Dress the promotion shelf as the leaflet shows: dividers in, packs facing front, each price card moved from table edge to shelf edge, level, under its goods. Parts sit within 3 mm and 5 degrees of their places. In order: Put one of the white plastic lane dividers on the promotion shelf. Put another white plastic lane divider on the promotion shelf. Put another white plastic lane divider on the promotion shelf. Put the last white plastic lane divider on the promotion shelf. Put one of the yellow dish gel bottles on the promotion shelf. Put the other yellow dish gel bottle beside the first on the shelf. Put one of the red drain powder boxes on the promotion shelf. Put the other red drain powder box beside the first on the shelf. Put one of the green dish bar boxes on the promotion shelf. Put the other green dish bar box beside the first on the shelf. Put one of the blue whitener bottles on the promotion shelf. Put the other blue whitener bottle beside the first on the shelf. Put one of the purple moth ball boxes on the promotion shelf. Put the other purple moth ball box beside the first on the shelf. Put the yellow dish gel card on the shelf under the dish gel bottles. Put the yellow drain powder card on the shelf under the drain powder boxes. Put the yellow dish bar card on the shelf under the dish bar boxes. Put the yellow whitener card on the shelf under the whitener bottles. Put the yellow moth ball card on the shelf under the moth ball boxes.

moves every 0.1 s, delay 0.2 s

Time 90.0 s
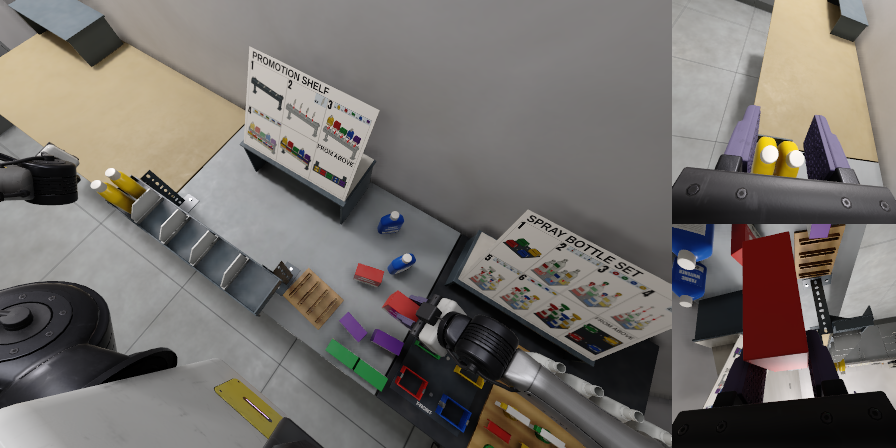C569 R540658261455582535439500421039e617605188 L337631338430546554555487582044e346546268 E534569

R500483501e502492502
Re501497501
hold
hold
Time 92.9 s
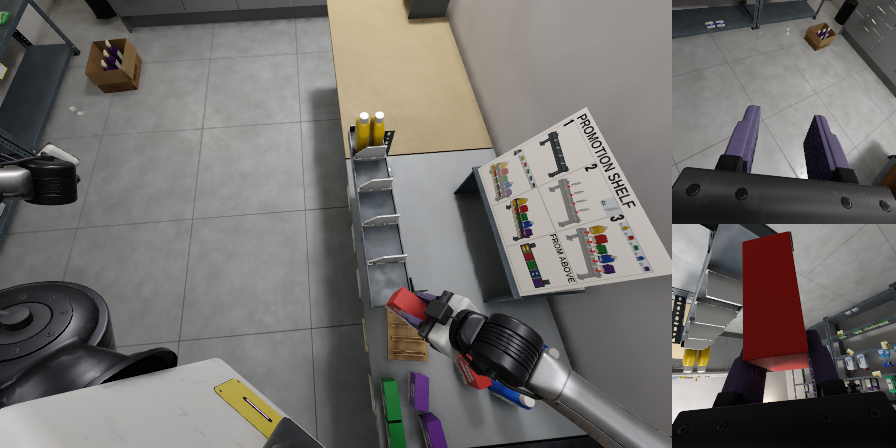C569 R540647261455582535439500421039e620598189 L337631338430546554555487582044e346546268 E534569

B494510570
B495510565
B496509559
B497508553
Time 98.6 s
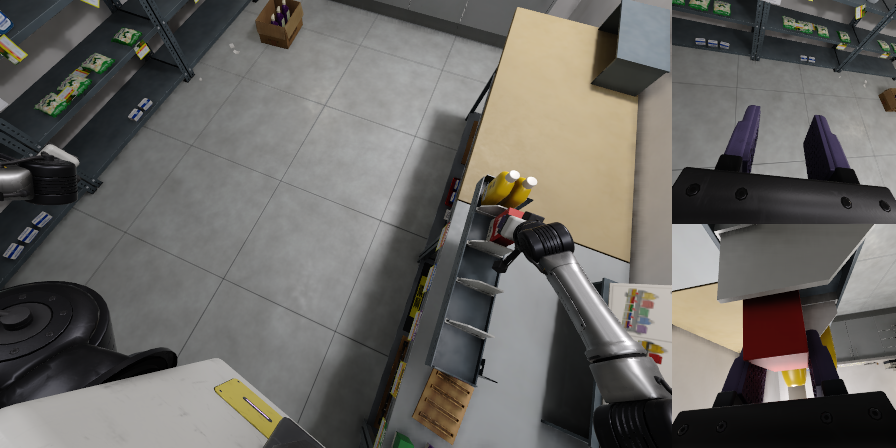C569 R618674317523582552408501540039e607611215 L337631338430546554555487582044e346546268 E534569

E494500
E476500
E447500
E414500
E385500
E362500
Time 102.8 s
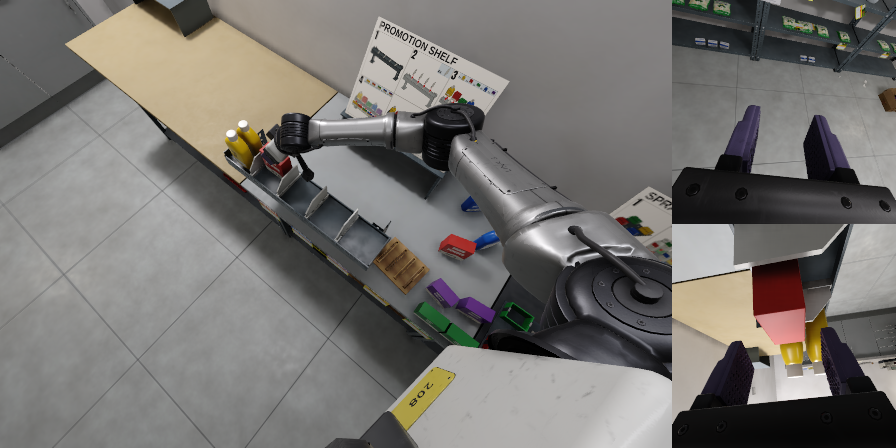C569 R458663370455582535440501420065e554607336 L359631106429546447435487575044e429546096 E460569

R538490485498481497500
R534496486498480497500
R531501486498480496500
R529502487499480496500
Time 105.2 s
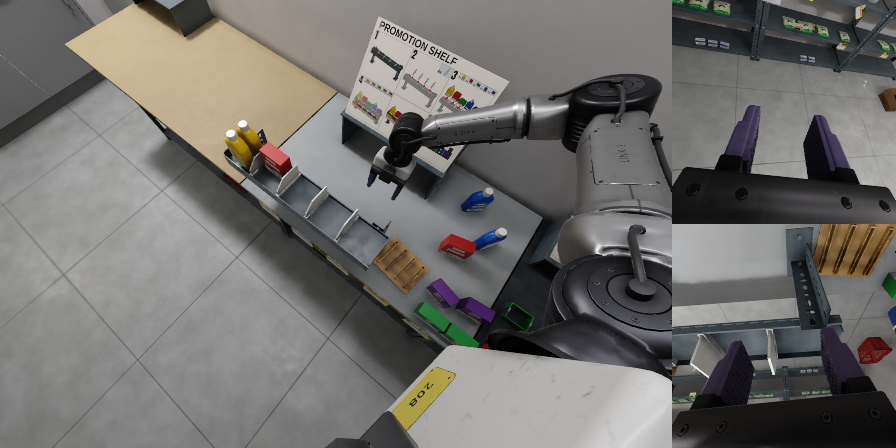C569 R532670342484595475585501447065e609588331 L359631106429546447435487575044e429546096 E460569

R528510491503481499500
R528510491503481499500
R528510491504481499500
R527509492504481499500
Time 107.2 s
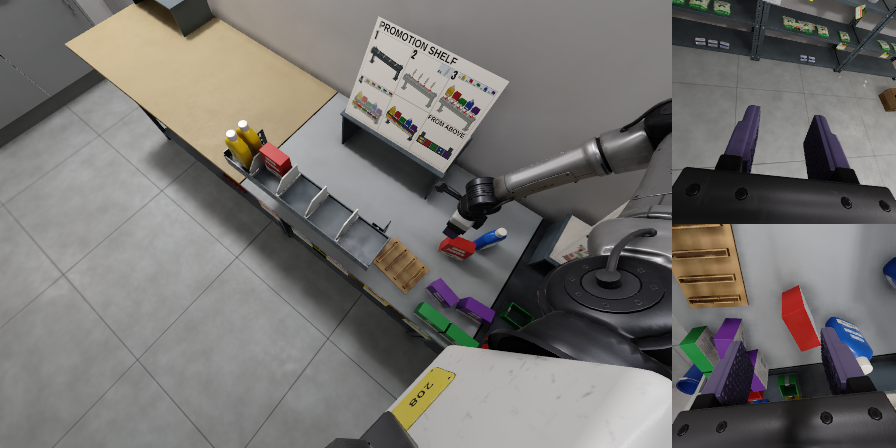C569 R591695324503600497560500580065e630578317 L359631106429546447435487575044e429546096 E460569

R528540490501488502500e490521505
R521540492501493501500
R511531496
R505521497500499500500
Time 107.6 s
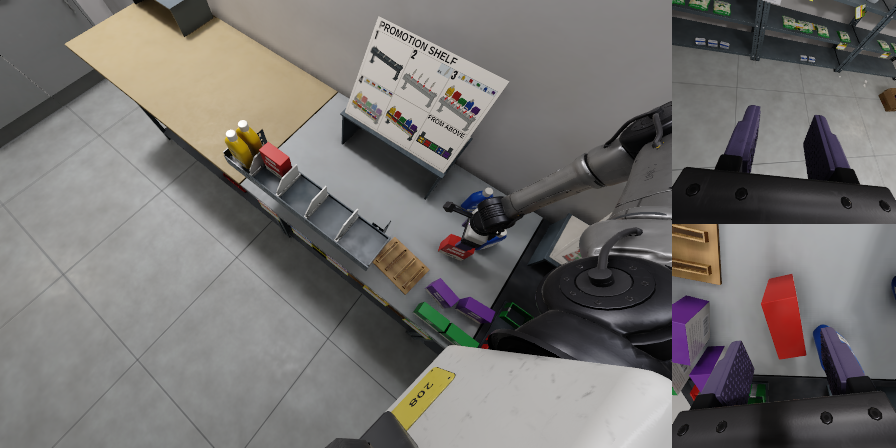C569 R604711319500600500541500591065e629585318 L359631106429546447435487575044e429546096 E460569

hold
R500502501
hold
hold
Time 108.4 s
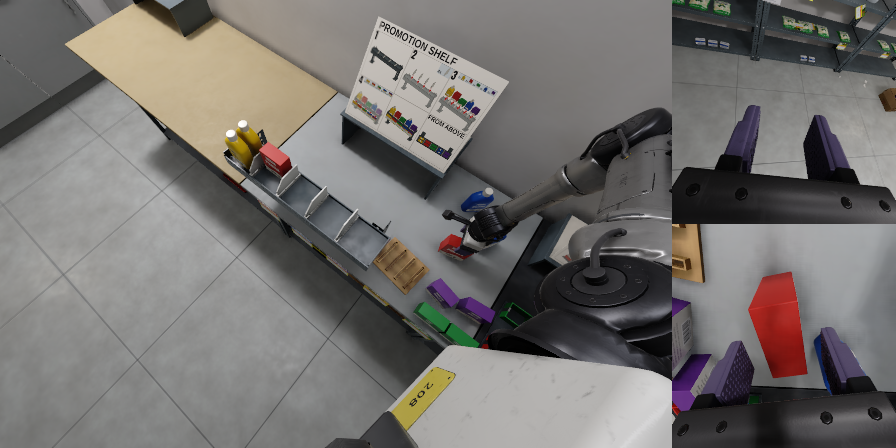C569 R606720318500600500540500591065e625593318 L359631106429546447435487575044e429546096 E460569

R500508500
hold
R500500500
hold
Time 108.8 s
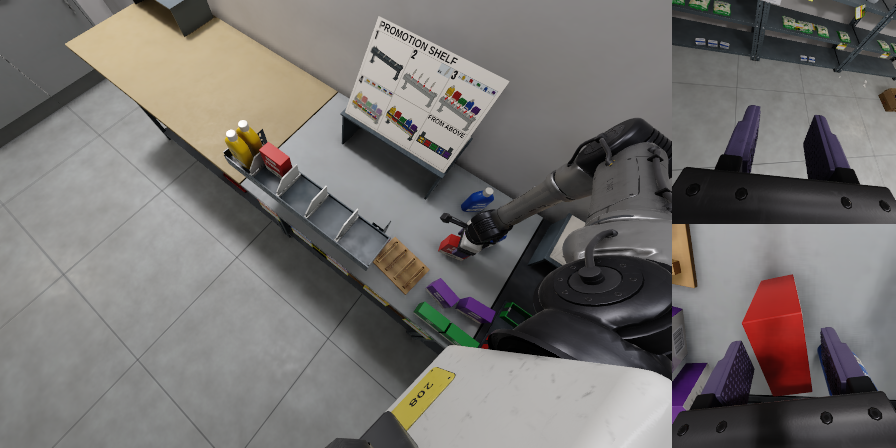C569 R606725318500600500541500591065e622598318 L359631106429546447435487575044e429546096 E460569

R500500500500500500460
R500500500500500500460
R500500500500500500460
hold
R500500500500500500460
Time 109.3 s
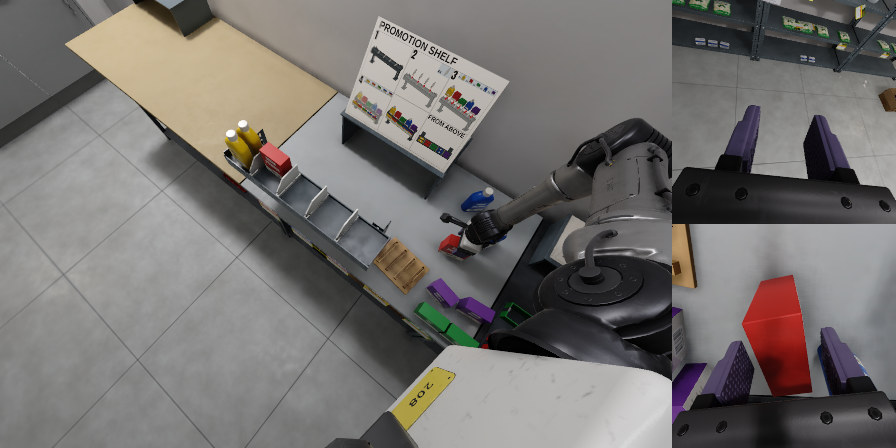C569 R606725318500600500541500591065e622598318 L359631106429546447435487575044e429546096 E460569

R500500500500500500460
R500500500500500500460
R500500500500500500490
R500498500500500500490
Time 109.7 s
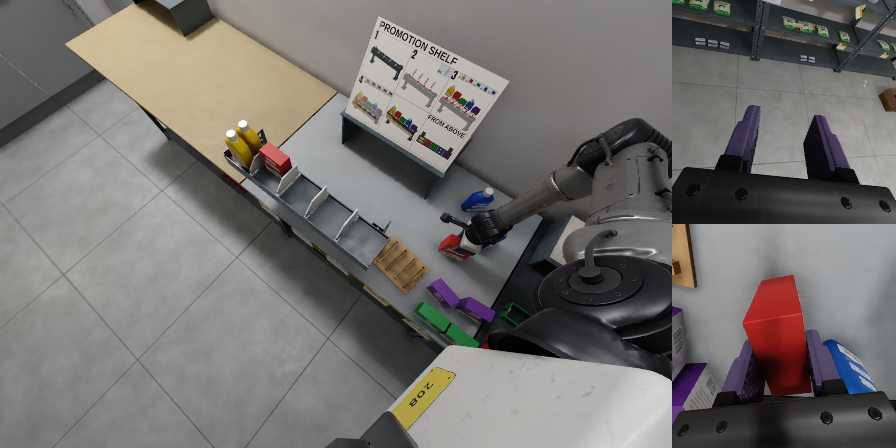C569 R606725318500600500541500591040e622598318 L359631106429546447435487575044e429546096 E460569

R500490500500500500490
R499479501
R495465503
R490454504
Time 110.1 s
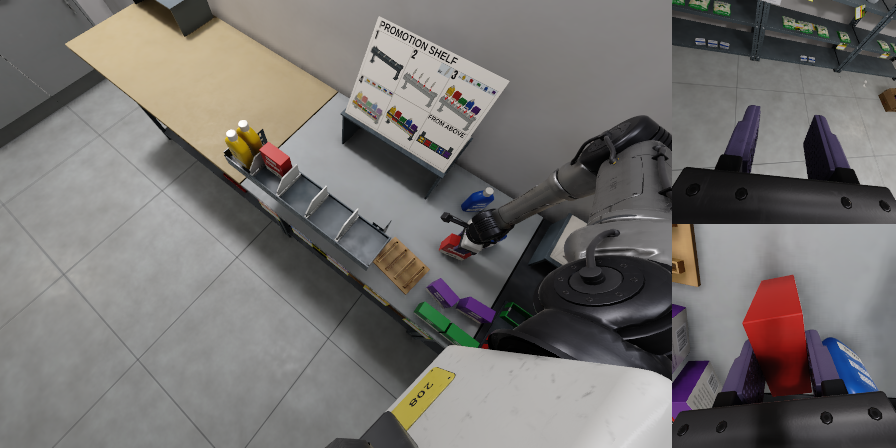C569 R606722318500600500541500591040e623597318 L359631106429546447435487575044e429546096 E460569

R484450505500501500500
R478450506
R471453507500502500500
R467456508501502500500
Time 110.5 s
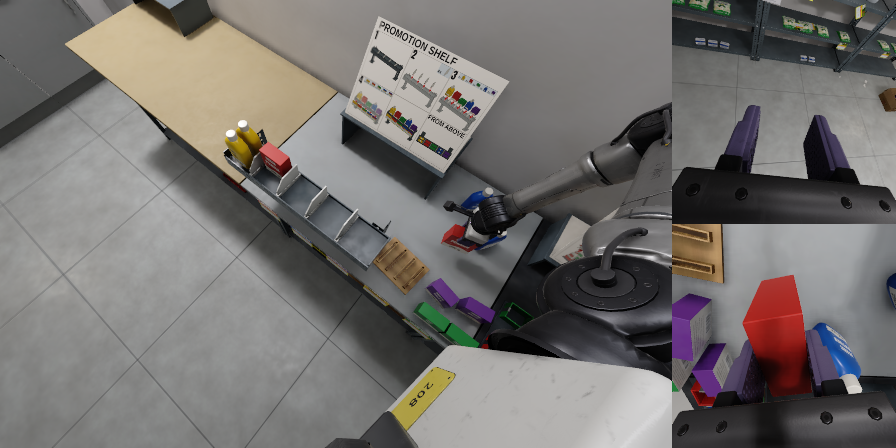C569 R601703320501600500542499591040e630582317 L359631106429546447435487575044e429546096 E460569

R463460510501502500500
R461462511501502500500
R458465511501503500500
R456467511501503500500
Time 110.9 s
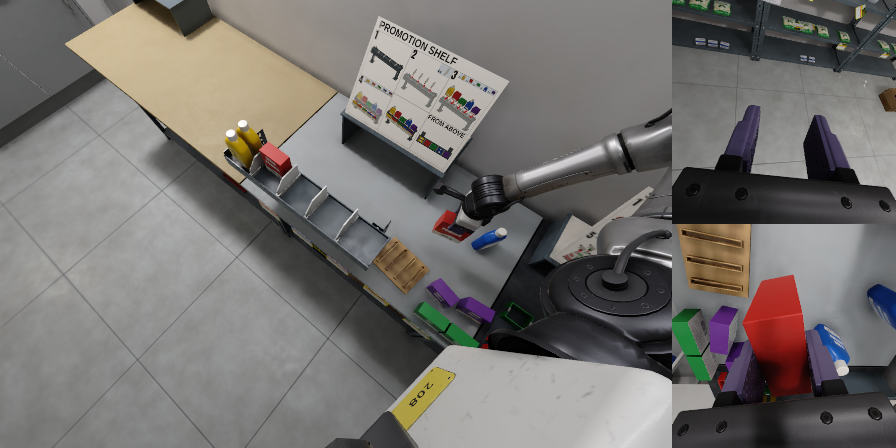C569 R589687323501600501544499590040e634573314 L359631106429546447435487575044e429546096 E460569

R454470512501502500500
R454472512501502500500
R452473512501502500500
R451475513501503500500
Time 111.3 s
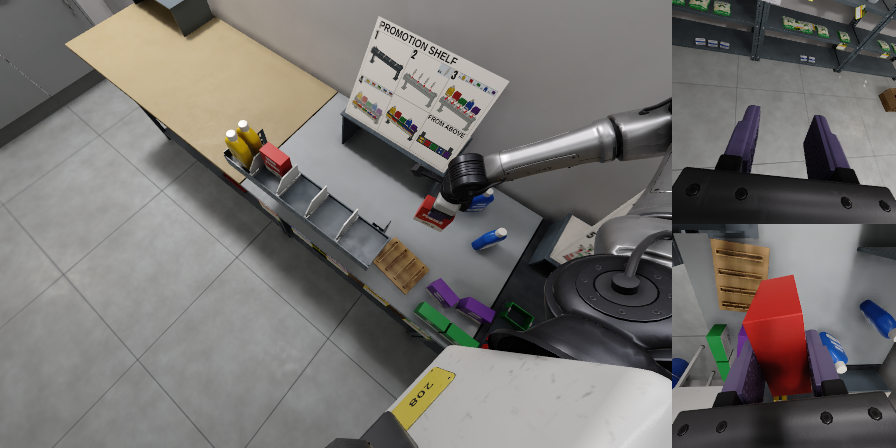C569 R568671328502600502547497588040e631574317 L359631106429546447435487575044e429546096 E460569

R450476513501503500500e470512523
R450478513501502500500e468512523
R450478514501502500500e464511523
R450481512501503499500
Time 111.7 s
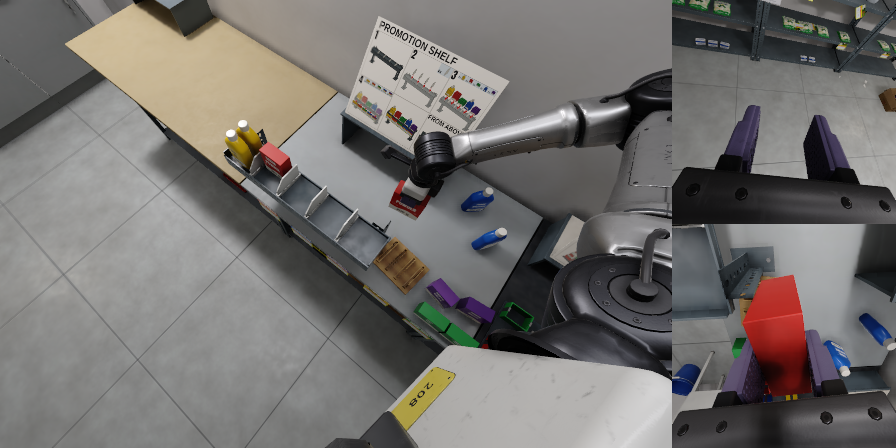C569 R547661333502600503551496586039e622579325 L359631106429546447435487575044e429546096 E460569

R448481513
R448482513501502500500
R449481513501503500500
R449482513501503500500
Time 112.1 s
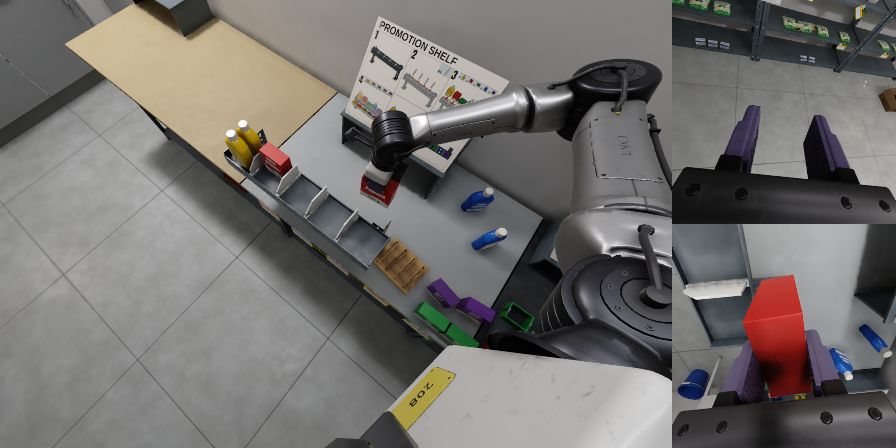C569 R525652338504600504553494585039e605584334 L359631106429546447435487575044e429546096 E460569

R449482513501502500500
R448482513501502500500
R448482513501502500500
R448484513501503500500
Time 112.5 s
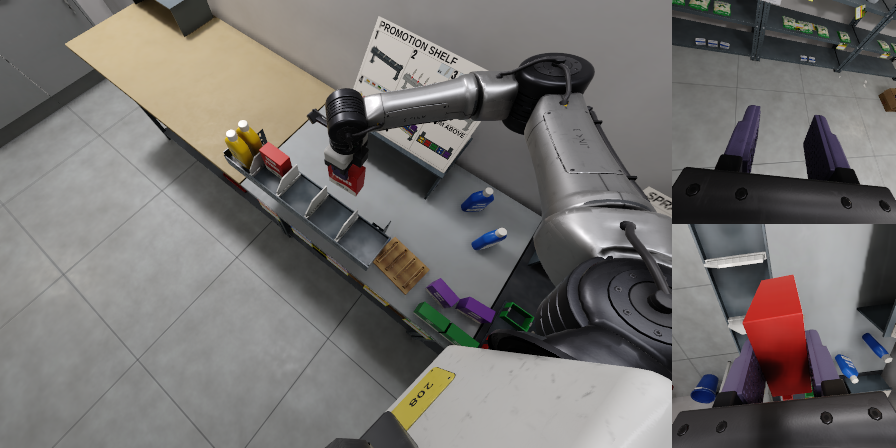C569 R503645344504600505556493582039e585587341 L359631106429546447435487575044e429546096 E460569

R448485514501503500500
R447486514501502500500
R447489514502502500500
R447492514502502500500
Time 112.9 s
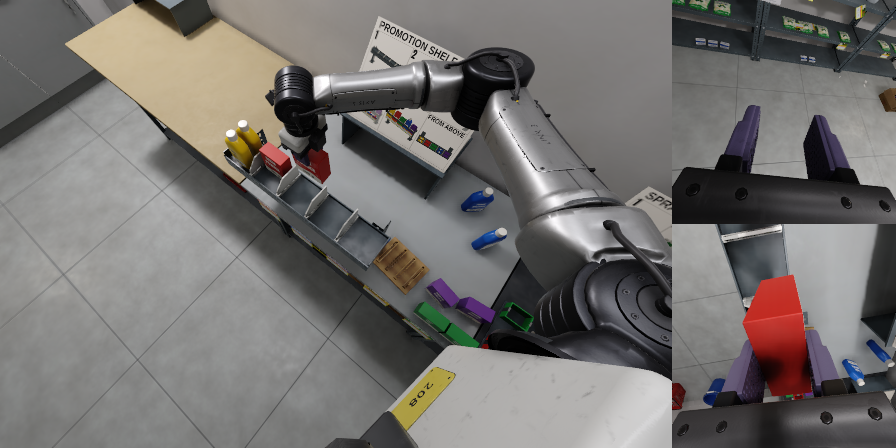C569 R481638350505600506560492580039e563586343 L359631106429546447435487575044e429546096 E460569

R447498514501502500500
R448504515
R452516514501501500500
R460528513
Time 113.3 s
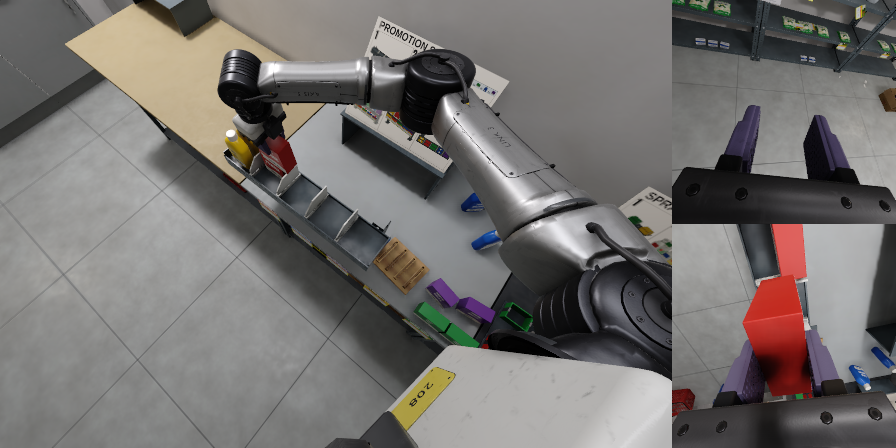C569 R458636355506600507562491578039e539585340 L359631106429546447435487575044e429546096 E460569

R475541509
R489549507501500500500
R498552505
R501548503
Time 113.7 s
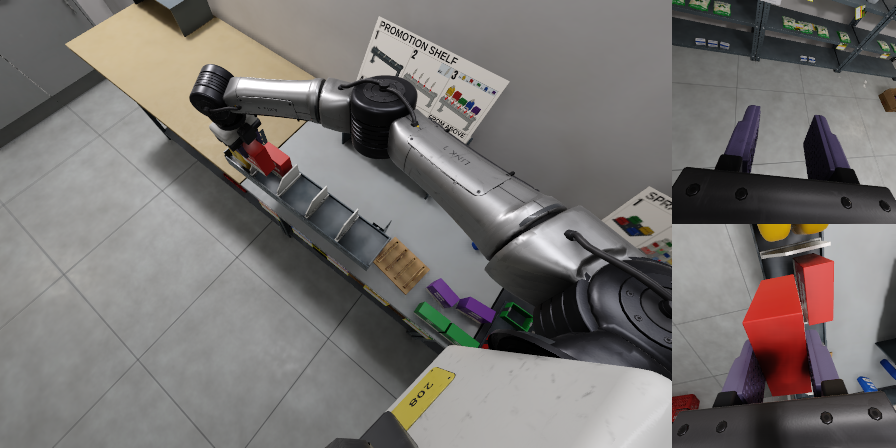C569 R444649360506600507563491577039e518589331 L359631106429546447435487575044e429546096 E460569

R503537502
R503526502
R502513502
hold
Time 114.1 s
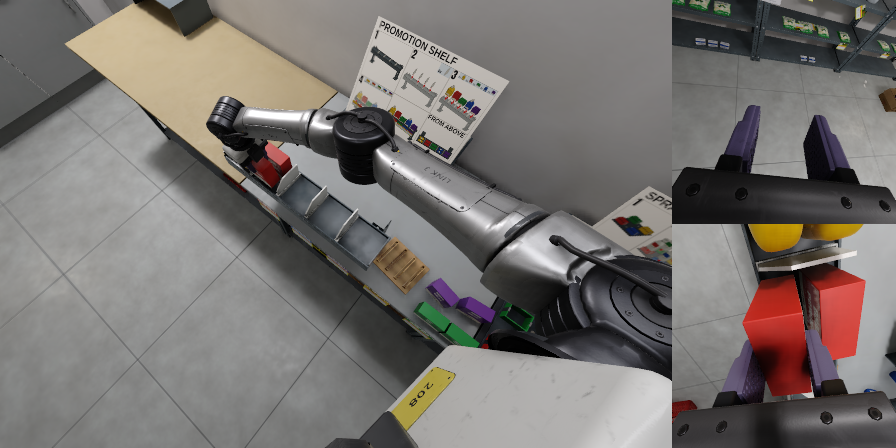C569 R444667361506600508563490577039e512597323 L359631106429546447435487575044e429546096 E460569

hold
hold
hold
hold
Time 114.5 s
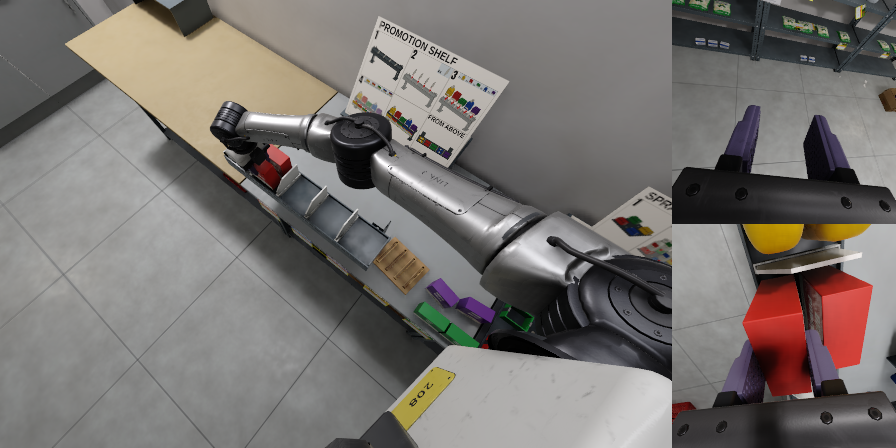C569 R444669361506600508563490577039e511599322 L359631106429546447435487575044e429546096 E460569

R500502501
R500504500
R500505499500499499500
R501505500
R501505501
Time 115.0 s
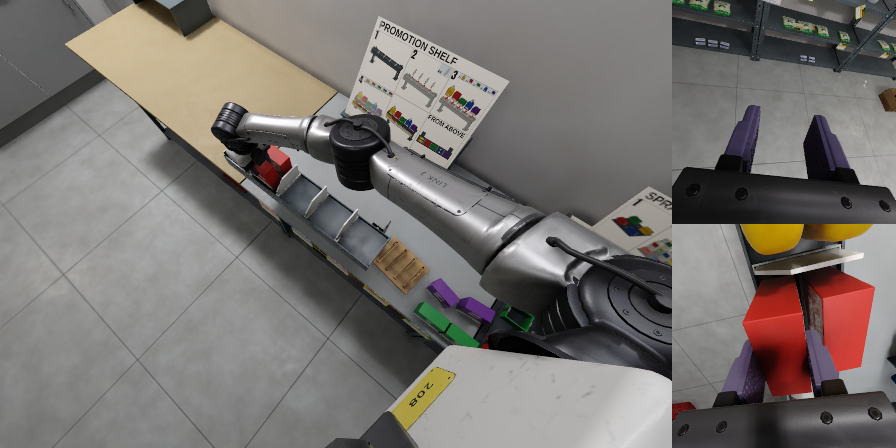C569 R444671361506599508563490577039e511600322 L359631106429546447435487575044e429546096 E460569

R501506501
R500505500
R500505500
R501505501
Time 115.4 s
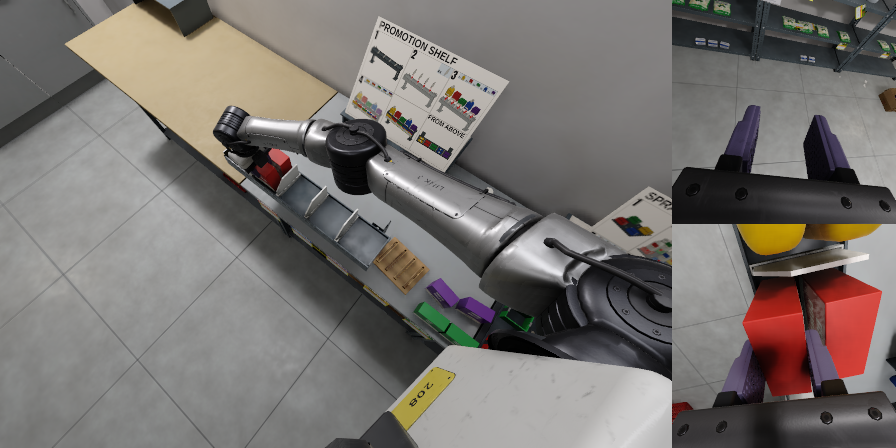C569 R445673361507599508562490578039e509601320 L359631106429546447435487575044e429546096 E460569

hold
hold
R500499500500500500500
hold
hold
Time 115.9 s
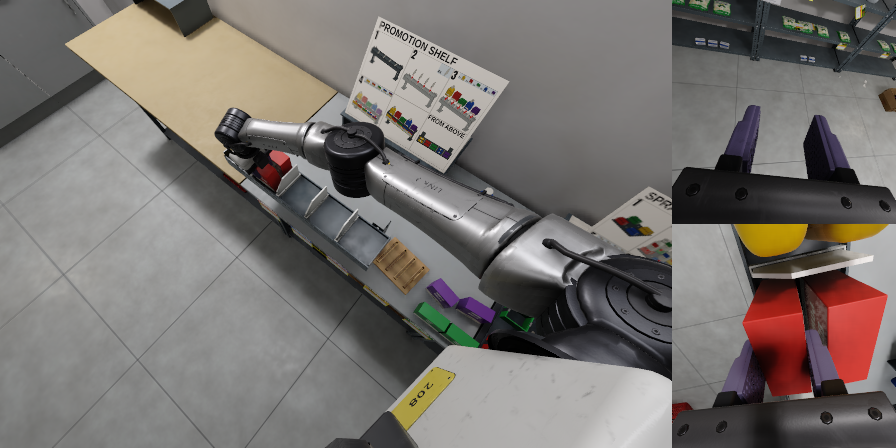C569 R445674361506599508562490578039e509601319 L359631106429546447435487575044e429546096 E460569

hold
hold
R500500500500500500510
R500500500500500500505
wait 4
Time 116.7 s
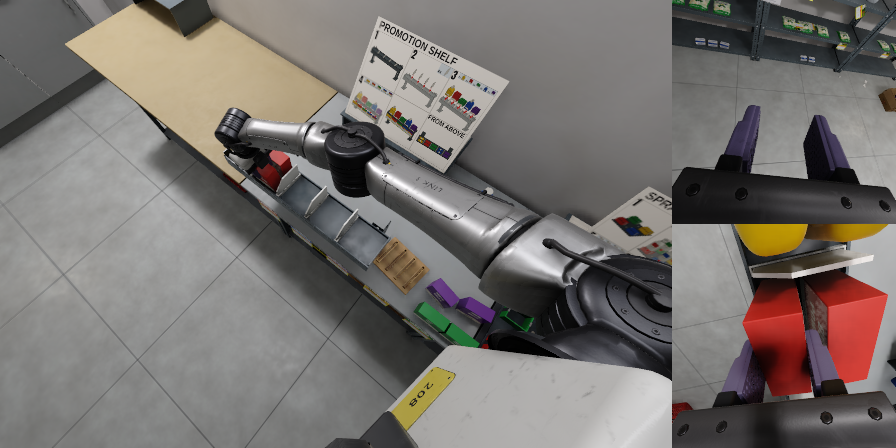C569 R445674361506599508562490578039e509601319 L359631106429546447435487575044e429546096 E460569

R500500500501500499500
R500499501504500497500
R500497501508500494500
R500494500511500491500
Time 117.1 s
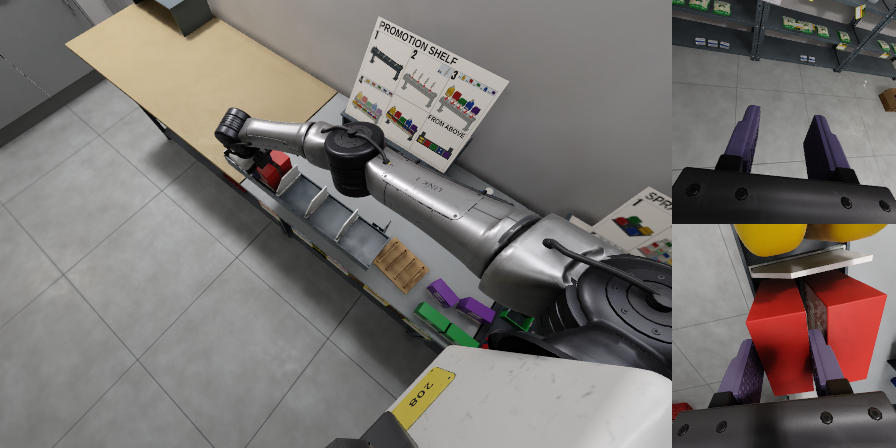C569 R445674361507599509562489578044e509601319 L359631106429546447435487575044e429546096 E460569

R500493500512500491500
R500494500509500493500
R501496502506500496500
R503497504
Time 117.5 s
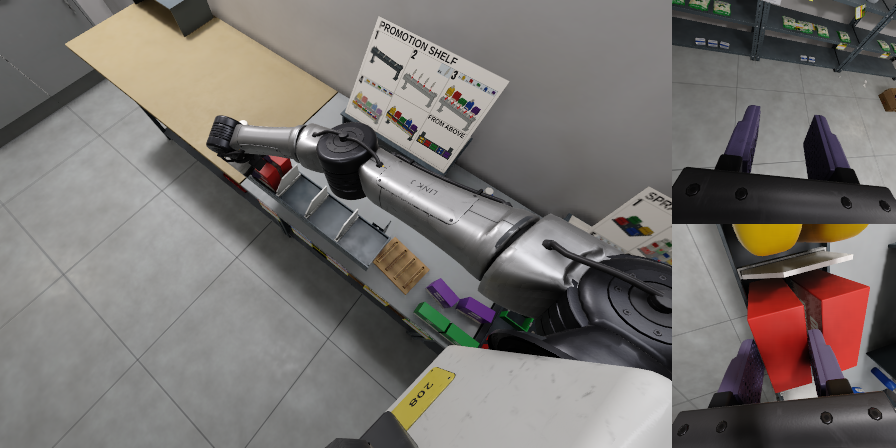C569 R445672362518596522560472575044e506600317 L359631106429546447435487575044e429546096 E460569

R505498505
hold
R500497499
R497492496
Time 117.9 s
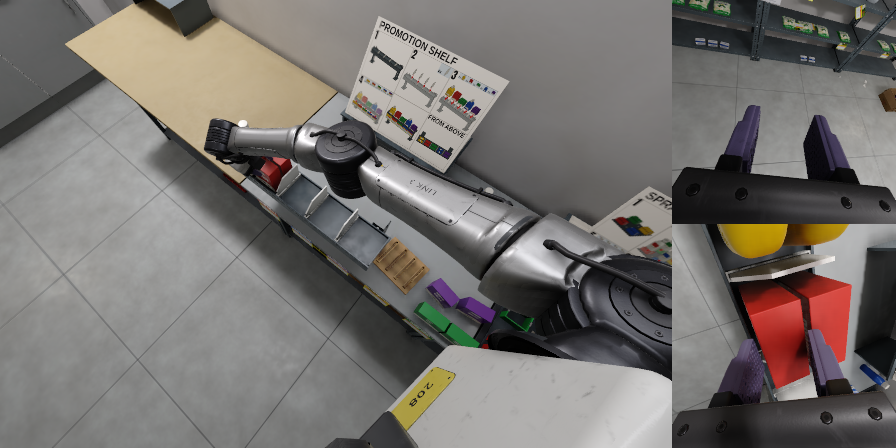C569 R446671363521594528559465573044e506599318 L359631106429546447435487575044e429546096 E460569

R496483494
R497476490
R504476485
R518485478499500499500
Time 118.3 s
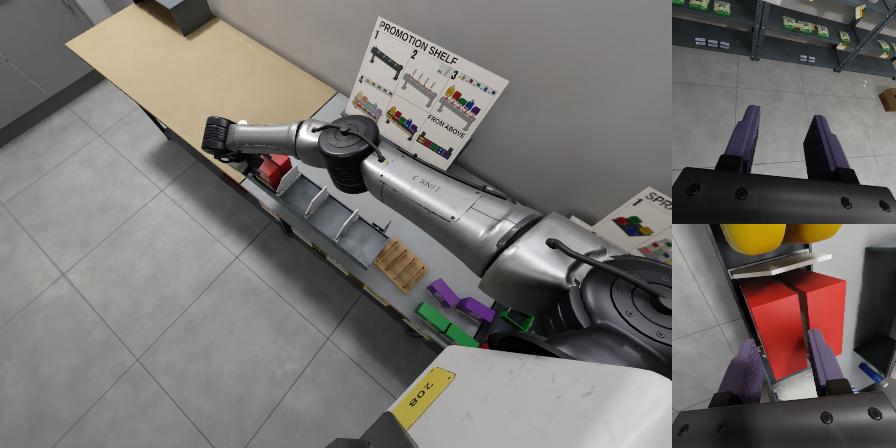C569 R445667362521594527559466573044e507597320 L359631106429546447435487575044e429546096 E460569

R532495471498501499500
R541504468497501500500
R546510466496501500500
R547513465495501499500
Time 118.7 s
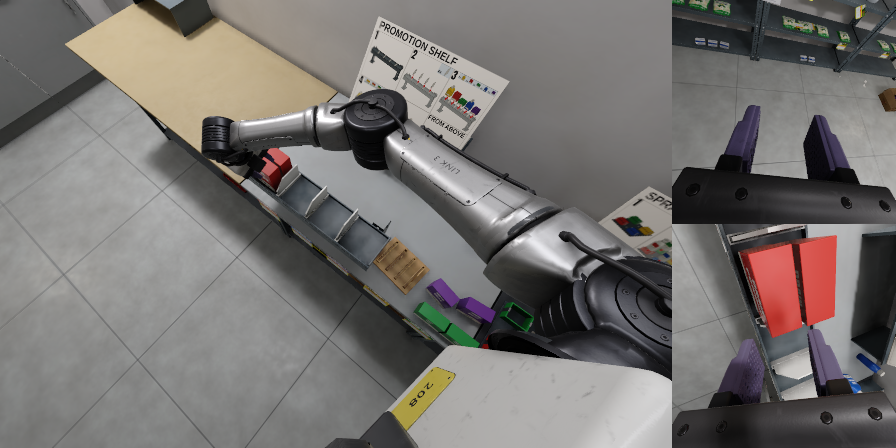C569 R450660354521594527558465574044e520594330 L359631106429546447435487575044e429546096 E460569

R547513466495501499500
R547513466495500499500e542511508
R547513466494501499500
R547514465494501499500
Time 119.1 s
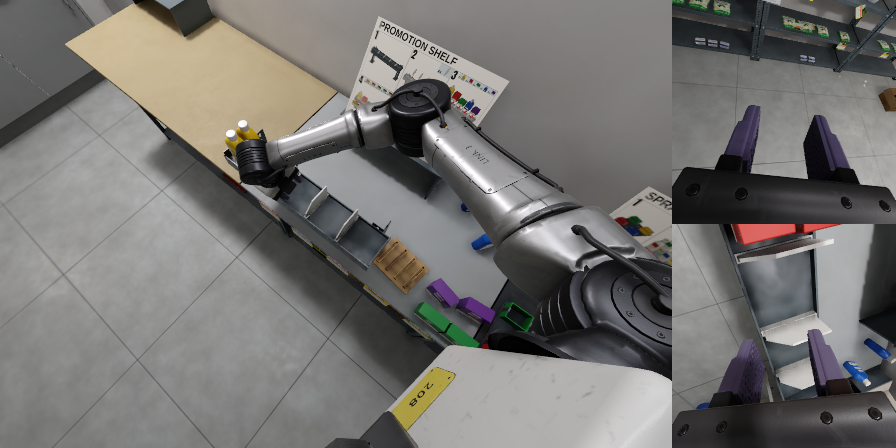C569 R471665339522595521559470575044e539596337 L359631106429546447435487575044e429546096 E460569

R547513465494501500500
R547513465494501500500
R547513466494501499500
R547514466494501499500
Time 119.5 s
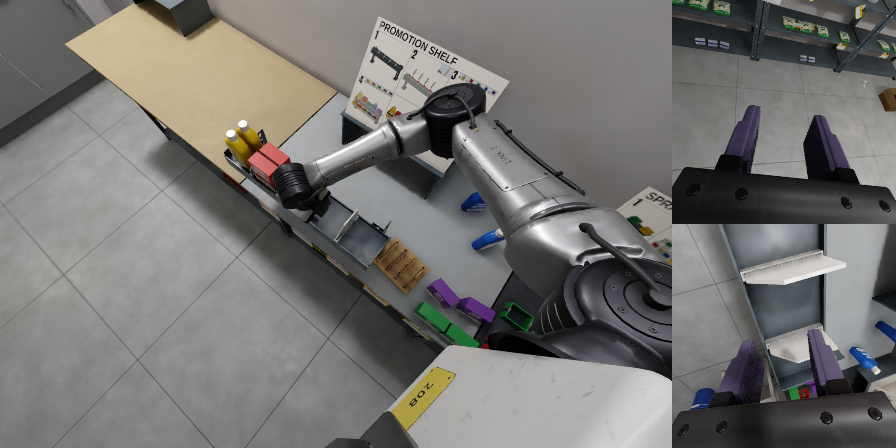C569 R491670324522596514560475576044e556600339 L359631106429546447435487575044e429546096 E460569

R546513466494501499500
R546512466494501499500
R546513465495500500500
R546514466495500500500
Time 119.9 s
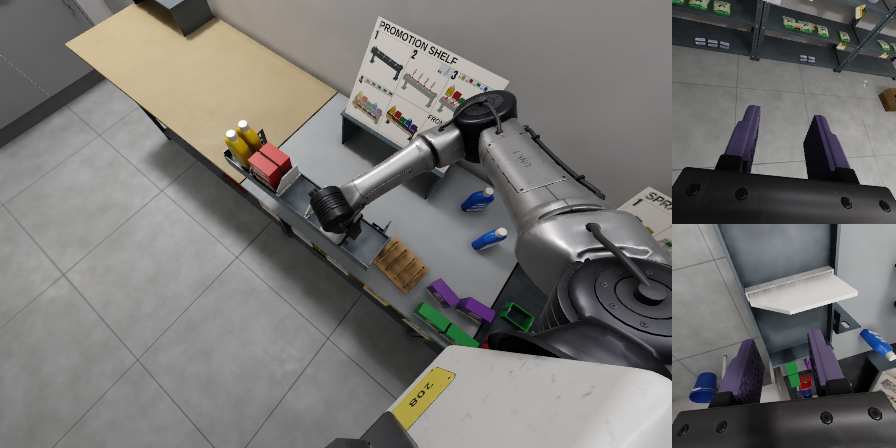C569 R511675310523597506560481577044e571603338 L359631106429546447435487575044e429546096 E460569

R546514466494501499500
R545515467494501499500
R545517467495501500500
R545518467495501500500
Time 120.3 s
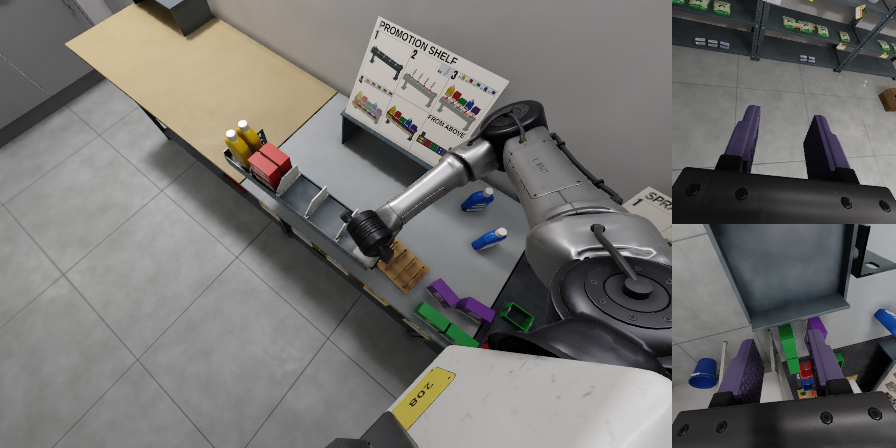C569 R528680297524597499561486578044e585606334 L359631106429546447435487575044e429546096 E460569

R544520468495501500500
R543522468494500500500
R542525469494500500500
R540529470495501499500
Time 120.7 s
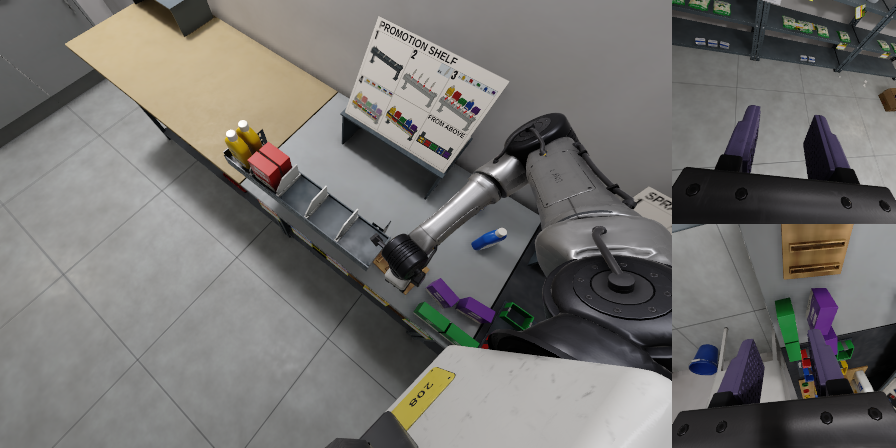C569 R547687283524597492562491578044e598608329 L359631106429546447435487575044e429546096 E460569

R538533472496501499500
R534537475496500500500
R530541478497500500500
R522545483
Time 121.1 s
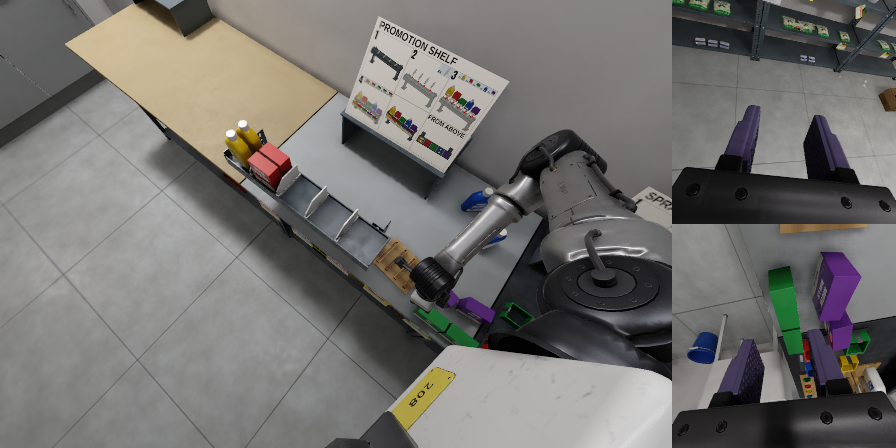C569 R565699270525596484563497578044e606612322 L359631106429546447435487575044e429546096 E460569

R515544488499500500500
R507534494e489517493
R503521499
R500509501
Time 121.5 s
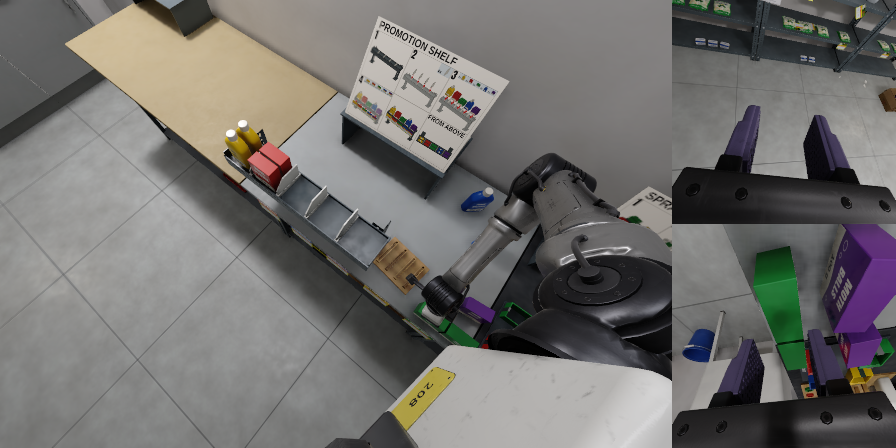C569 R577717262525595481563499578044e606621316 L359631106429546447435487575044e429546096 E460569

hold
R500500500
hold
R500500500500500500522
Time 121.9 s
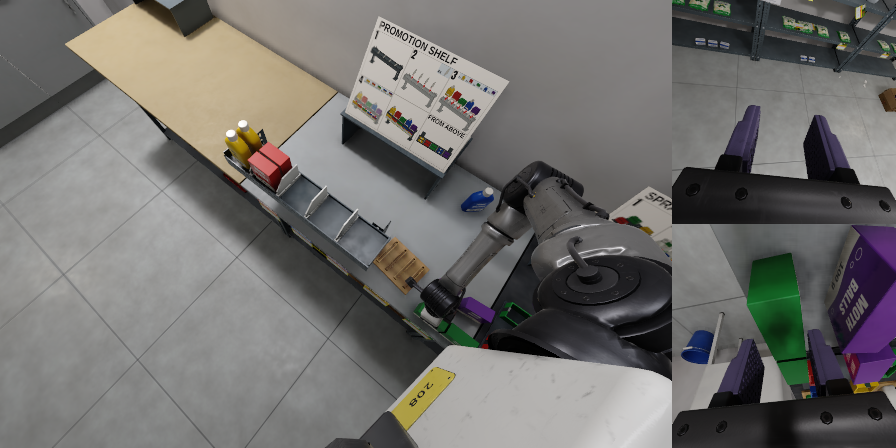C569 R578725261525595481563500578044e603624315 L359631106429546447435487575044e429546096 E460569

R501501500
R501503500
R501503499
R501503499
R501503500500501501500
R501505500
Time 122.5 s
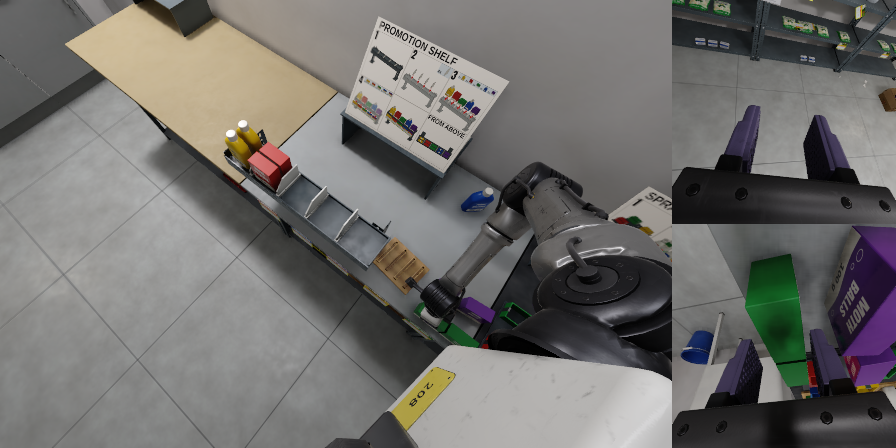C569 R578726261525595481563500578052e603624315 L359631106429546447435487575044e429546096 E460569

R501509500500500500500
R500512500
R499514500
R500512500
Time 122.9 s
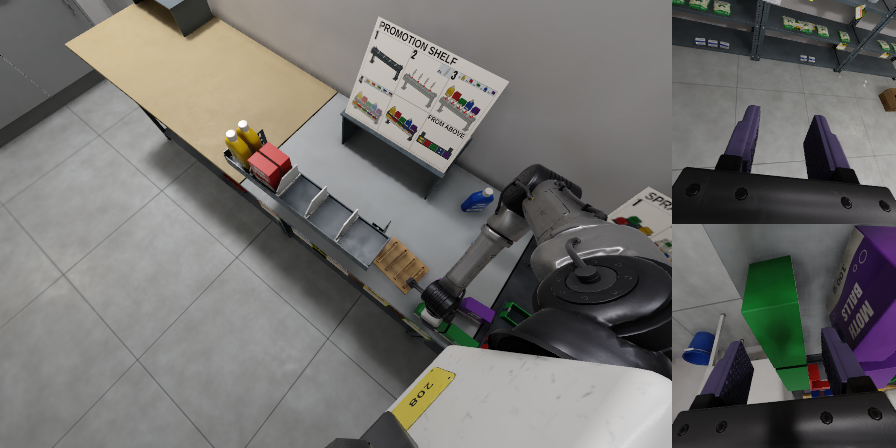C569 R579728261524595480563500577066e603625314 L359631106429546447435487575044e429546096 E460569

R500506500
hold
hold
R500500500500500500460
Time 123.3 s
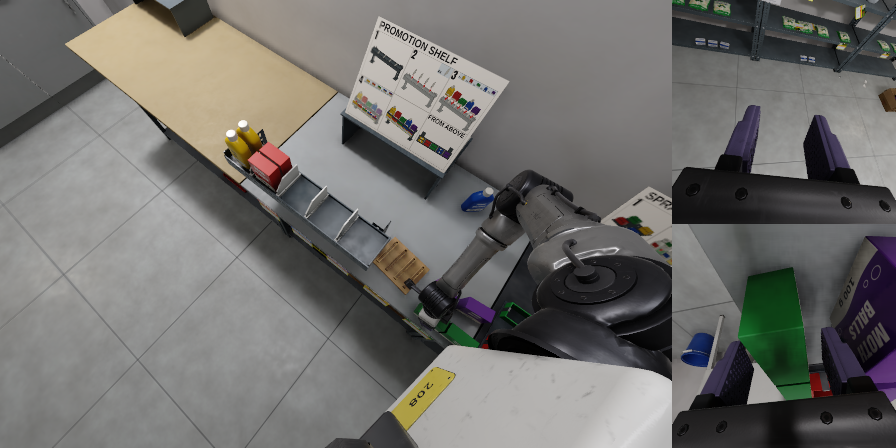C569 R579733261524595480563500578066e601628313 L359631106429546447435487575044e429546096 E460569

R500500500500500500460
R500500500500500500460
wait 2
R500500500500500500460
R500500500500500500460
